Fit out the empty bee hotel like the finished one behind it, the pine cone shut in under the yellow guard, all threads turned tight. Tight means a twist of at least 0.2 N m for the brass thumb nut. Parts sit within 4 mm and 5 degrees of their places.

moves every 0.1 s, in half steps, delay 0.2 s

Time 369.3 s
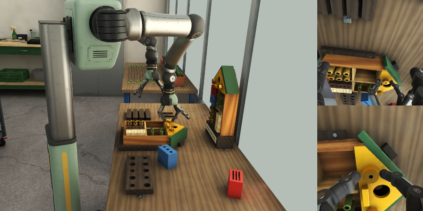C519 R518639593505600500599495515030t500475645i523602629m500523646r477603629e535514544 L495618633506595469599499516126t500576645i523398630m500426647r477398629e433518690

hold
Rt500503500m500497500
R498498498500502500500m500496499
Rt500510497i500496503m500485495r500497503
R500500498500504500500t500502500i500501500m500498500r500500499
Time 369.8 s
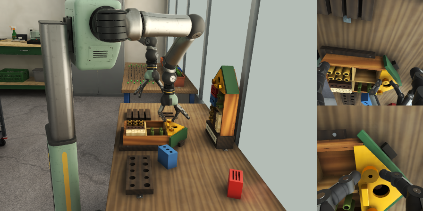C519 R518639593505600500599495514028t500476645i523602629m500522646r477603629e535514544 L495618633506595469599499516126t500576645i523398630m500426647r477398629e433518690

R498500496500520500500t500504499i500500501m500494499r500499501
R498498496500544498500t500509497i500496503m500486495r500497502
R498500498500576500500t500513496i500494505m500480492r500495504
R498500498500602500500t500511496i500491507m500482493r500493505
R498498498500616500500i500495504m500483494r500495504
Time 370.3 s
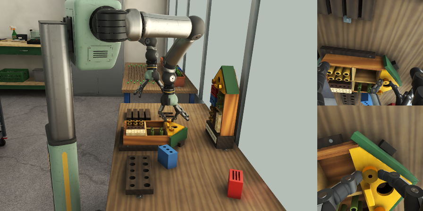C519 R518639593506600499599494491020t500480644i523599633m500518646r477598633e536515543 L495618633506595469599499516126t500576645i523398630m500426647r477398629e433518690

R498498498500616500500t500509497i500497502m500485495r500497502
R500500496500618500500t500508497m500486495
R498500496500618498500t500507498i500499500m500487496r500499500
R498498496500616498500i500498501m500488496r500497502
R498498496500616500500t500507498i500496502r500496503
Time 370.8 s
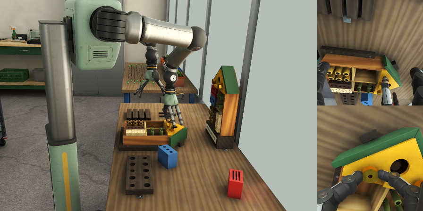C519 R518639593502600495539494408020t500480644i523589640m500518646r477590639e537526538 L495618633506595469599499516126t500576645i523398630m500426647r477398629e433518690

R498500496500616500500t500507498i500494503m500489496r500495503
R498500496500618500500t500506498m500490497r500499501
R498500496500618500500i500495503m500491497r500501499
R498500496500616500500i500495502m500492497r500501499e502518484
R498500496500616500500t500506498r500501499e504508486
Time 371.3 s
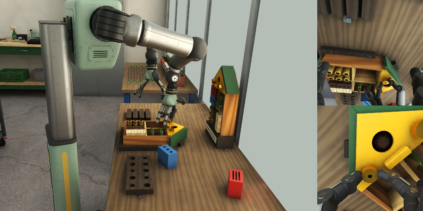C519 R518639593497600496437495423021t500479645i523583643m500518646r477586642e538535532 L495618633506595469599499516126t500576645i523398630m500426647r477398629e433518690

R498500498500618500500r500498501e504508484
R498500498500618500500i500499501r500497502e504506484
R498500496500616500500
R498500496500616500500t500507498m500490497
R498500496500618500500t500508498i500499500m500489497r500500499
